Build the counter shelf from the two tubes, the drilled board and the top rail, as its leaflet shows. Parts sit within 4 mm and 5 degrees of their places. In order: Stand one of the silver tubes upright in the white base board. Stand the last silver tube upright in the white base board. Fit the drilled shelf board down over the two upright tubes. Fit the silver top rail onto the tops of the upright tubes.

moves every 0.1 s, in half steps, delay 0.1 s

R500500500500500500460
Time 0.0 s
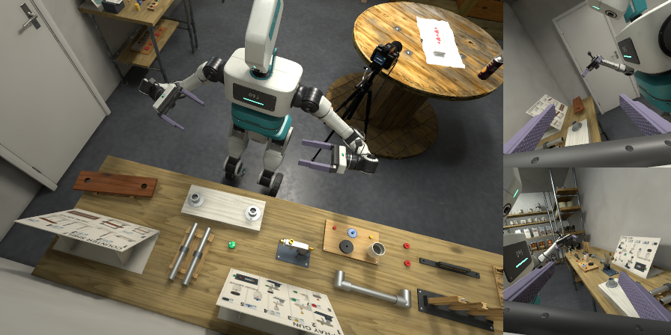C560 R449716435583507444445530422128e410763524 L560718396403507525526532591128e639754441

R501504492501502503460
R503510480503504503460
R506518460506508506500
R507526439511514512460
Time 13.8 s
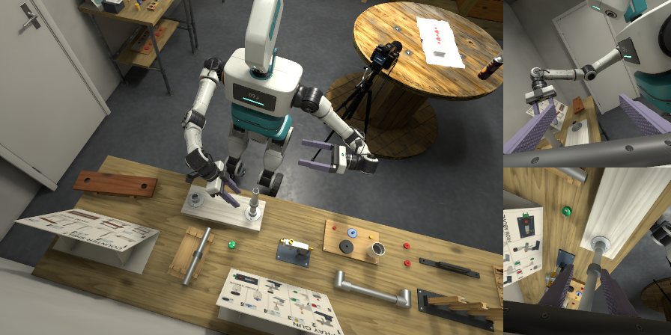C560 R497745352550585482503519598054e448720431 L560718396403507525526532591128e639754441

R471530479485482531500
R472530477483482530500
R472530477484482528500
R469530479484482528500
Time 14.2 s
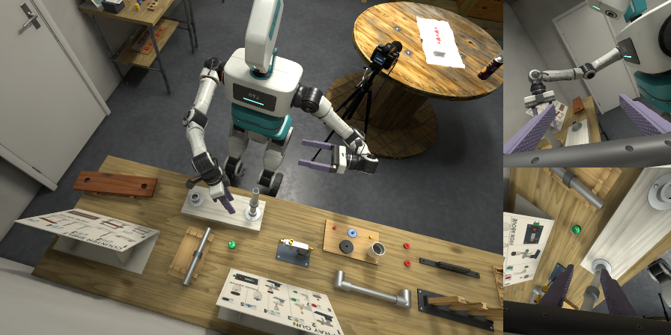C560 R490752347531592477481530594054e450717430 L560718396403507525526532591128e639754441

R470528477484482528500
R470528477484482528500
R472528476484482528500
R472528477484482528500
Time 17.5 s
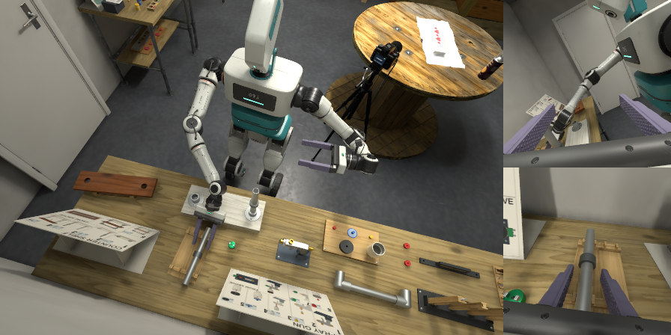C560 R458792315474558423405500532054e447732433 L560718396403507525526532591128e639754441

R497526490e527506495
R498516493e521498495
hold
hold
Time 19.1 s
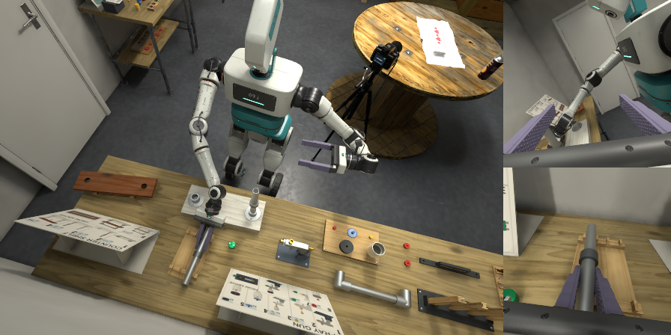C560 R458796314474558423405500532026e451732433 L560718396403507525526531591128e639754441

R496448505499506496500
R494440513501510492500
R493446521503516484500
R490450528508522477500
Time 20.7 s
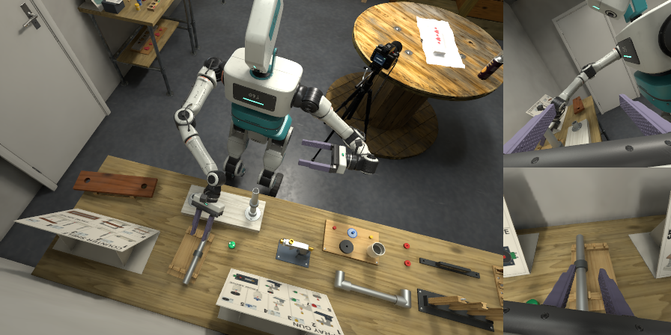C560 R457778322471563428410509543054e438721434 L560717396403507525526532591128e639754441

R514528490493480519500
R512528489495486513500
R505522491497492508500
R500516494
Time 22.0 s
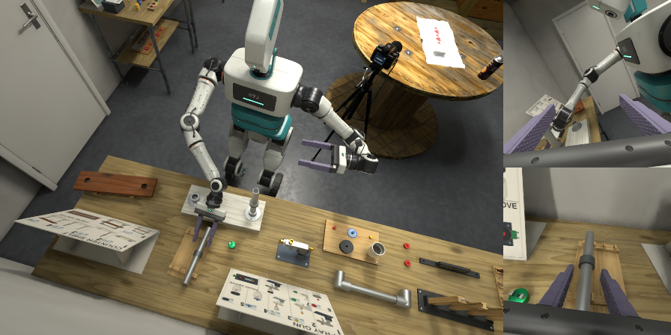C560 R459789317473558423405500533054e445729433 L560718396403507525526532591128e639754441

R496534486
R497524490
R498516493
hold
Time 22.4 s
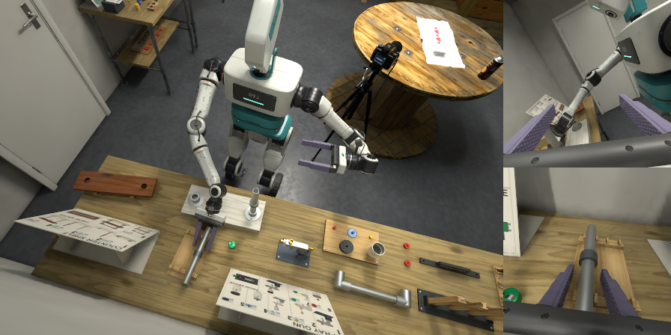C560 R458795315473558423405500533054e449732433 L560718396403507525526532591128e639754441

hold
R498500499
hold
hold
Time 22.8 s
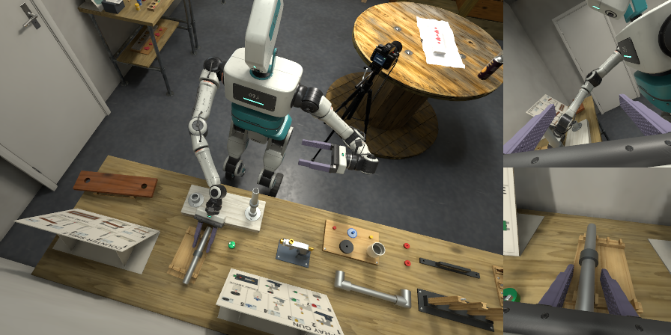C560 R457796314473557423405500533054e451733433 L560718396403507525526532591128e639754441

R502500501500500500460
R502500501500500500460
R500500500500500500460
hold
R500500500500500500465
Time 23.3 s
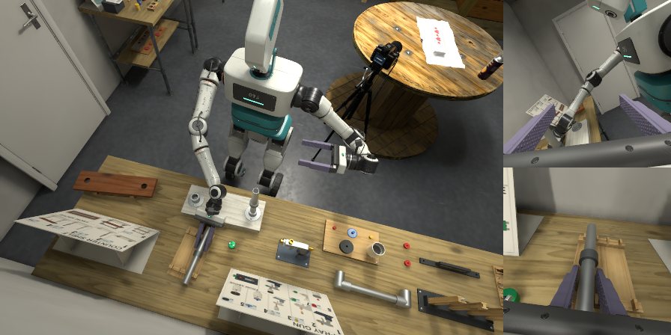C560 R458796314473558423405500533026e451733433 L560718396403507525526532591128e639754441

hold
R500498500
R500490500
R499478502
R499456504499502497500
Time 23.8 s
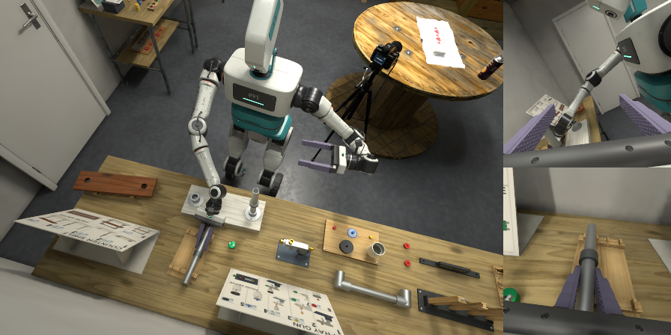C560 R458795315473558423405500533026e449732433 L560718396403507525526531591128e639754441

R497440508500506494500
R496434518503510484500
R493434525505514479500
R490434528507518475500
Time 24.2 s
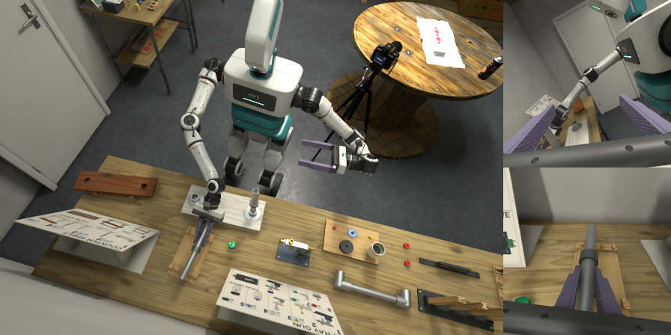C560 R457782319475564427409509540026e441724433 L560718396403507525526532591128e639754441

R493436532507522473500
R492440535508522471500e468460506
R492442535508522471500
R492442535508522471500
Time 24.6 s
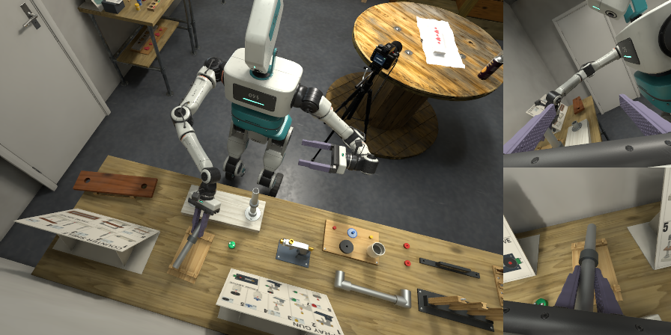C560 R455769326479574437421525556026e434716435 L560718396403507525526531591128e639754441

R494442534507524473500
R493444533507524473500
R493448533507524473500
R490450535507524473500
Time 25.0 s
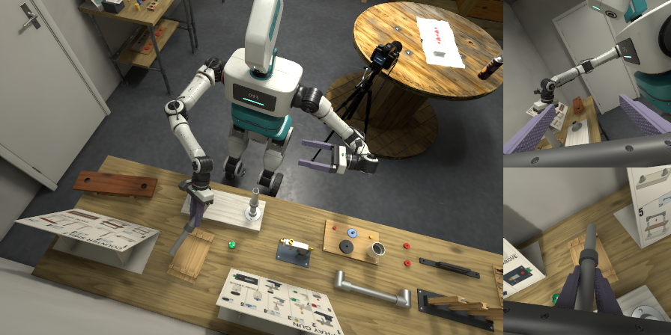C560 R454759333484582445436535569026e430712437 L560718396403507525526532591128e639754441

R494452536509524474500
R493456533509526475500
R493458532507526475500
R493462533507526473500
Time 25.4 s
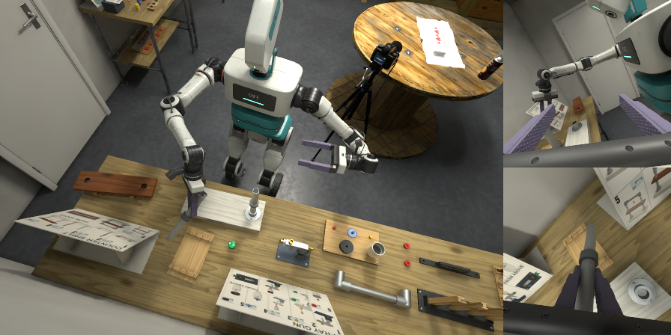C560 R452749341492588453459540582026e427707439 L560718396403507525526532591128e639754441

R493464533509524474500
R495466532509524475500
R496470530509526475500
R496474530507526475500
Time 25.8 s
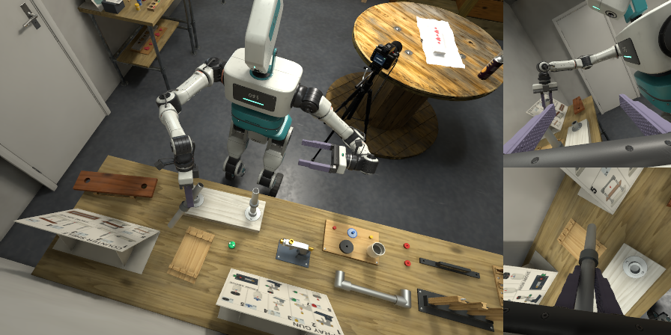C560 R451741349504592461488539591026e423704441 L560718396403507525526532591128e639754441

R494476530507524475500
R496478530509524474500
R498482531509524474500
R498484529507524475500
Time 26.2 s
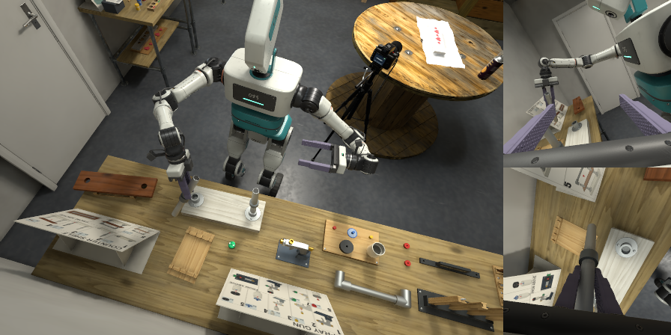C560 R450737356517592465514533593026e418705445 L560718396403507525526532591128e639754441

R496486528507524475500
R498488529509524474500
R499492527510524472500
R499494527507522473500
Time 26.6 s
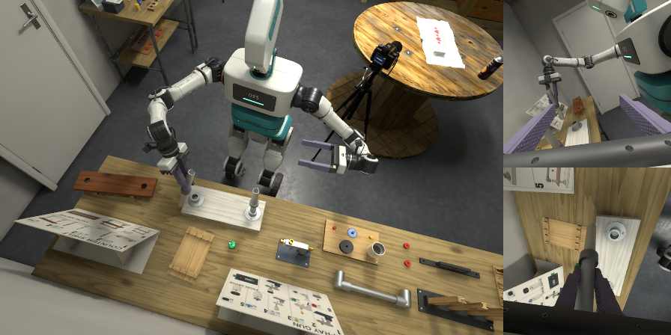C560 R449735362530590467537521590026e412708449 L560718396403507525526532591128e639754441

R499494527507522473500
R500496525509522474500
R498502523509520475500
R498514518507516481500
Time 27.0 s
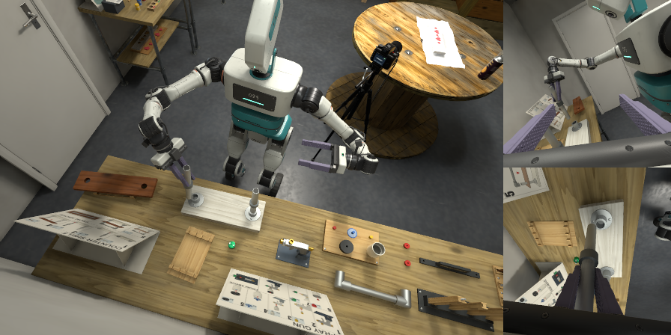C560 R449735368542584466555506583026e406713455 L560718396403507525526532591128e639754441

R499522515505510487500
R500522506503506492500
R501518503
hold
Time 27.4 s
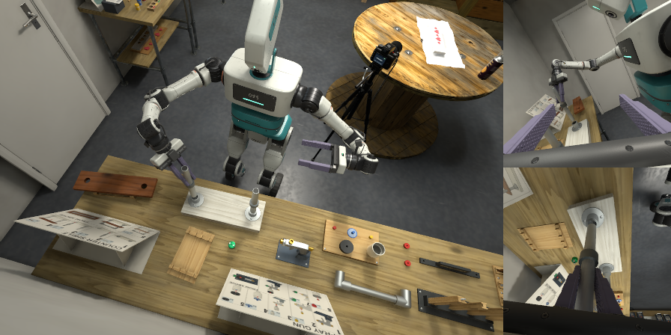C560 R449740369546582466560500580026e404718458 L560718396403507525526532591128e639754441

R499500502
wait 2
R500498500
hold
R500500500
R500502500499500497500
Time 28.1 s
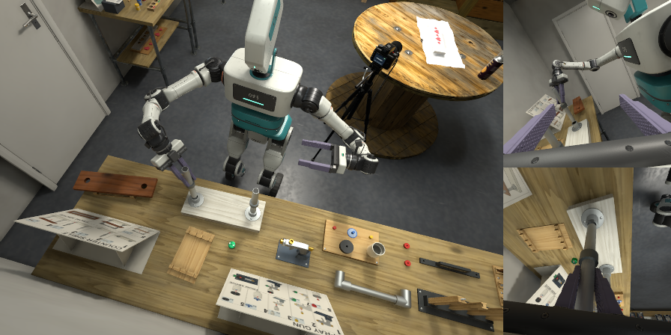C560 R449741369545582466560500580026e404718458 L560718396403507525526532591128e639754441

R498504499
R497506501
R500508500
R500508500
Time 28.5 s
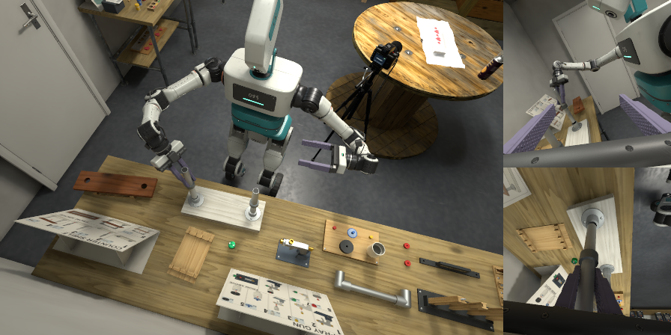C560 R449743369546582466560500580026e404719459 L560718396403507525526532591128e639754441

R500508500
R499508502
R499508502
R500508500
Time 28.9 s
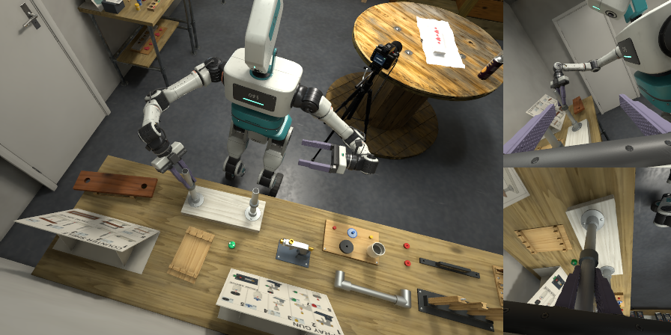C560 R449745369546582466560500580026e404720460 L560718396403507525526532591128e639754441

R500508500
R500508500
R499508502
R499508502
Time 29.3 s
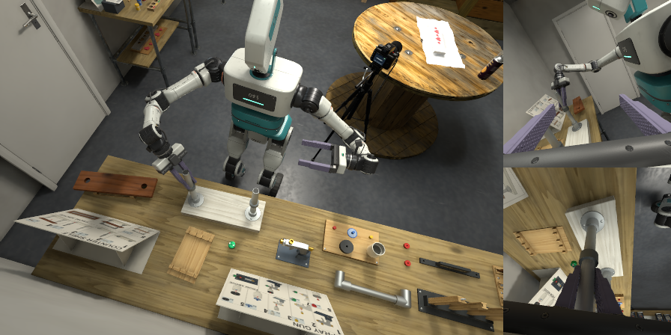C560 R449748369546582466560500580026e403722460 L560718396403507525526532591128e639754441

R500508500
R500508500
R500508500
R499508502
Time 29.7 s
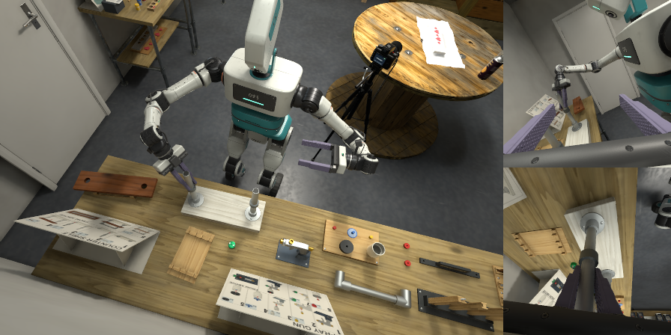C560 R449750369546582466560500580026e403723460 L560718396403507525526532591128e639754441

R499508502
R500506500
R500504500
R500502500
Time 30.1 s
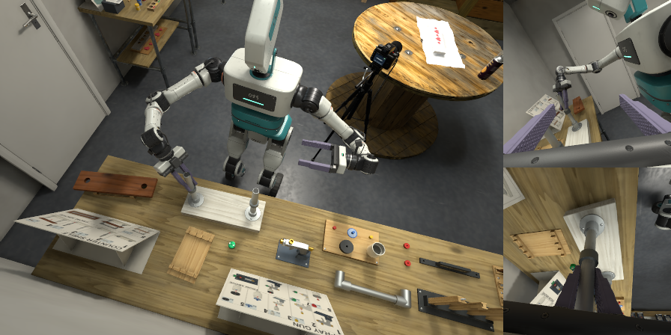C560 R449752369546582466560500580026e403724461 L560718396403507525526532591128e639754441

R499500502
hold
hold
R500502500500500500528
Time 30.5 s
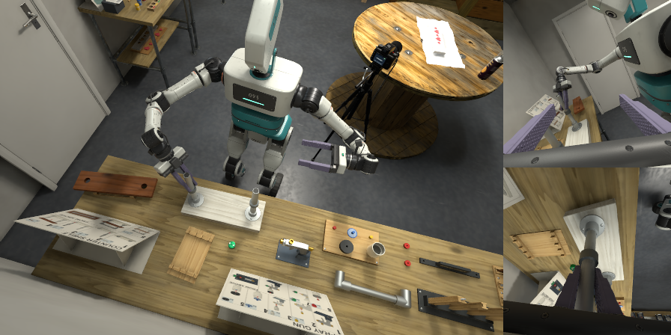C560 R449753369546582465560500580026e403724461 L560718396403507525526532591128e639754441

hold
hold
hold
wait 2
R500498500
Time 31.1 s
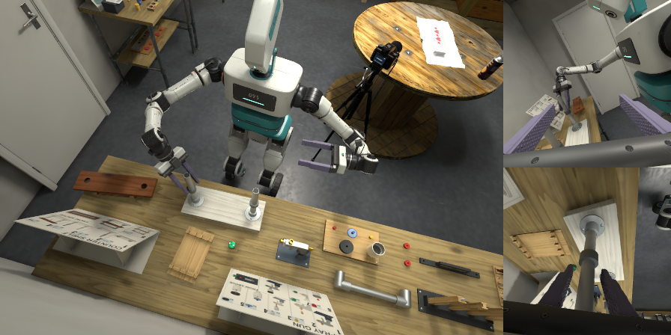C560 R449753369546582465560500580054e403724461 L560718396403507525526532591128e639754441

R497492503
R491484507
R483470513
R478458516
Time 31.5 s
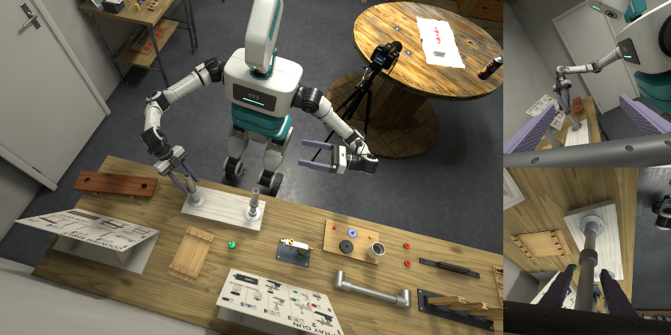C560 R448751370546582465560500580054e402724462 L560718396403507525526532591128e639754441

R472450520
R465448522501498503500
R455462520503496510500
R447484518505494515500
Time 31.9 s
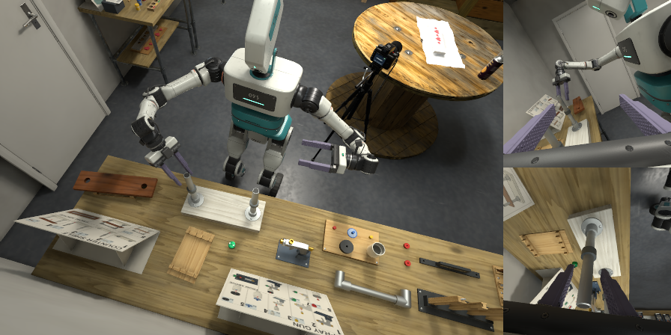C560 R441741374546582466559501580054e400719464 L560718396403507525526532591128e639754441

R433512517509490522500
R418532516512488527500
R413544514512488532500
R410550515512488534500
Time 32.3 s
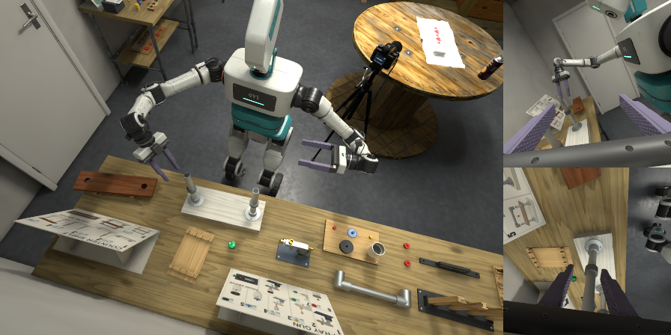C560 R427742378534590474553504585054e400713463 L560718396403507525526532591128e639754441

R408552515513486534500
R406552514513486534500
R406550514512486534500
R406548516512488534500
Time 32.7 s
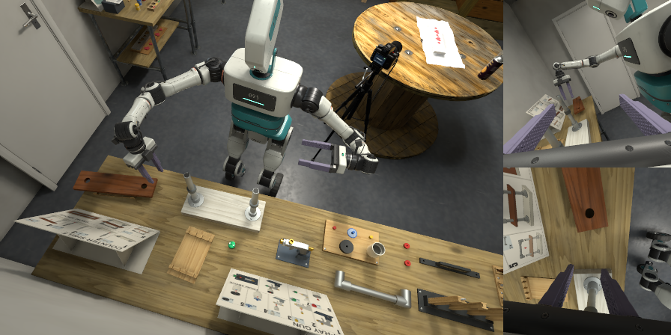C560 R403755382510599487541508591054e401711462 L560718396403507525526532591128e639754441

R406548514511488536500
R407548512511486536500
R406548514513486534500
R406546514513488534500
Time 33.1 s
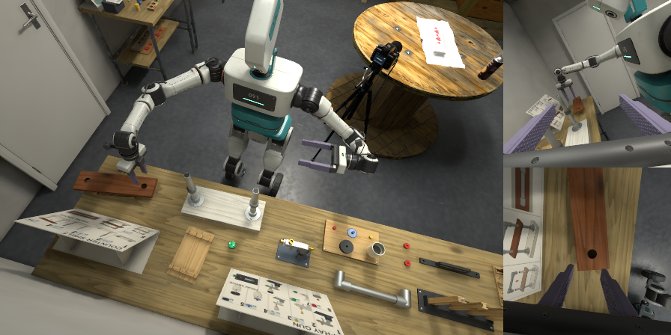C560 R385764385488599495530509595054e402712461 L560718396403507525526532591128e639754441

R407546512512488534500
R408546510510486533500
R409544511510486533500
R414544510510488531500
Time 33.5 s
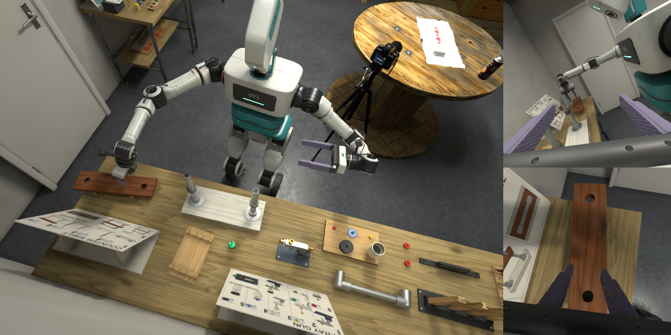C560 R361776388461592503517504598054e403716460 L560718396403507525526532591128e639754441

R428540507510490527500
R445536506505492521500
R465526503502494513500
R480518502502496507500
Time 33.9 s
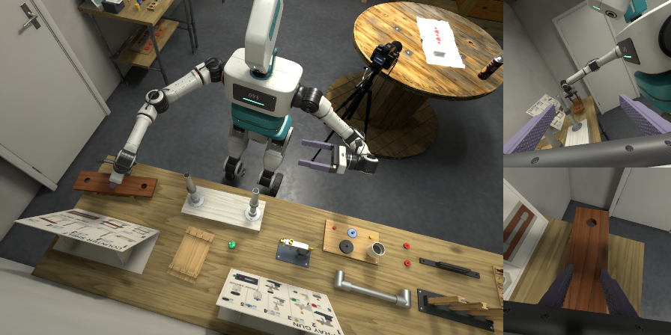C560 R346784391445583505510500600054e404720459 L560718396403507525526532591128e639754441

R492508497
hold
hold
R500500500500500500540
R500500500500500500540
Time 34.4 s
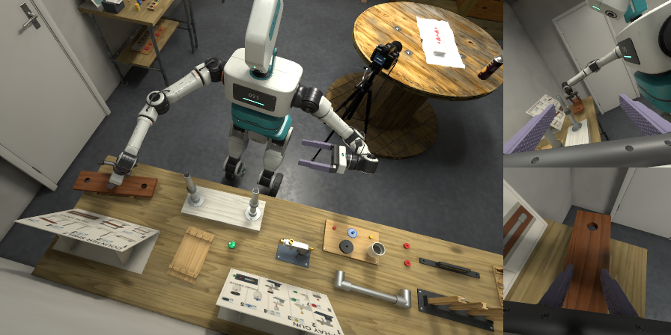C560 R345786390443582505508499600054e404721458 L560718396403507525526532591128e639754441

R500500500500500500540
R500500500500500500540
R500500500500500500540
R500500500500500500540
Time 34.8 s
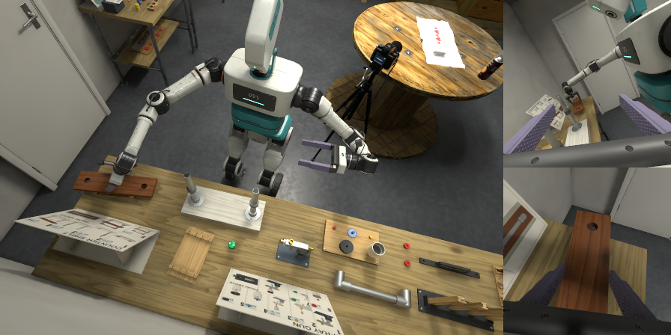C560 R345786390443582505508499600094e404721458 L560718396403507525526532591128e639754441

R500500500500500500534
hold
hold
hold
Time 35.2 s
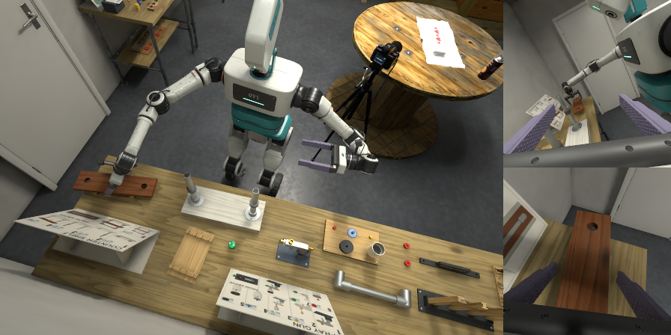C560 R345786390443582505508499600128e404721458 L560718396403507525526532591128e639754441

hold
R497506501498502499500
R496514501
R491526501
R489534500
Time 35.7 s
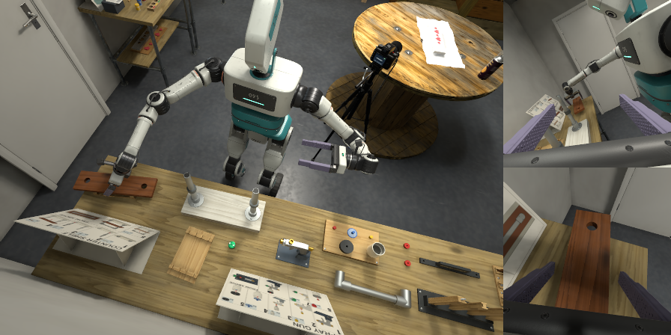C560 R344787391443582505509500600128e405722458 L560717396403507525526532591128e639754441

R487536500
R489532500499500502500
R491524501
R494514498
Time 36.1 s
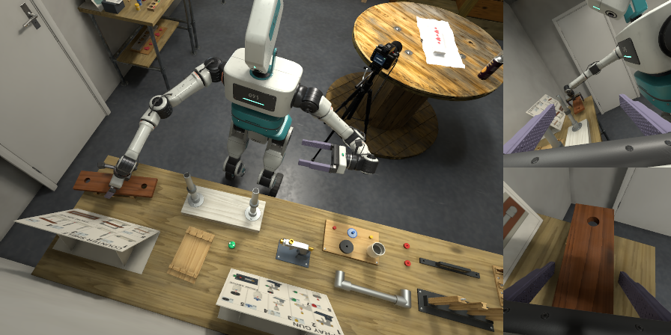C560 R342795391443582505509500600128e407725456 L560718396403507525526532591128e639754441

R498508499
hold
hold
hold
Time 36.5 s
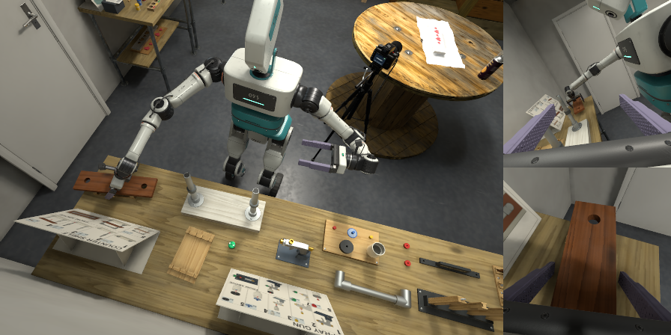C560 R341797391442582505509500600128e408727455 L560718396403507525526532591128e639754441

R500498500500500500460
R500498500500500500460
R500500500500500500460
R500500500500500500460
R500500500500500500490
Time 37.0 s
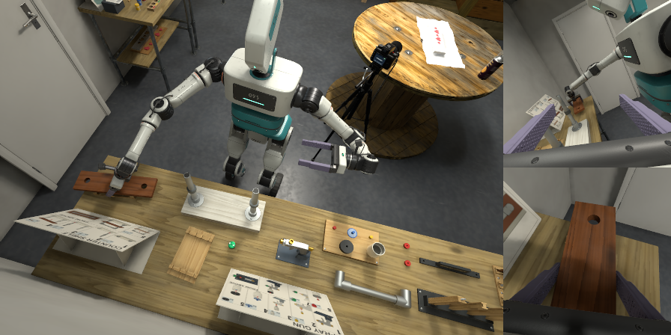C560 R341797391442582505509500600100e408726455 L560718396403507525526532591128e639754441

R500500500500500500490
R500496500500500500490
R500486500
R503466499500498500500
R510448497500494500500
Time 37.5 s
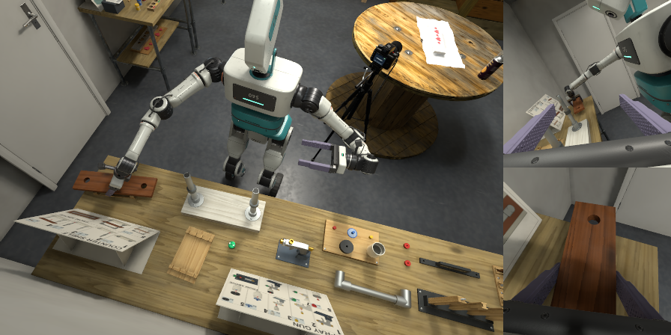C560 R341795391442582505509500600100e408726456 L560718396403507525526532591128e639754441

R524434491500486500500
R541430487500476500500
R552430484500470500500
R559430482500466500500
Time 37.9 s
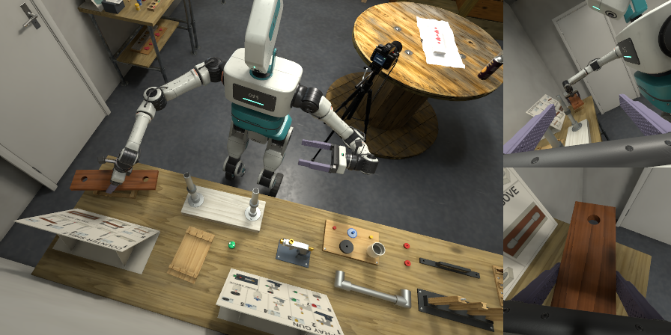C560 R348781388442581496494500600100e401720463 L560718396403507525526532591128e639754441

R564430480500462500500
R565430478500462500500
R565432478500464500500
R565434478500464500500
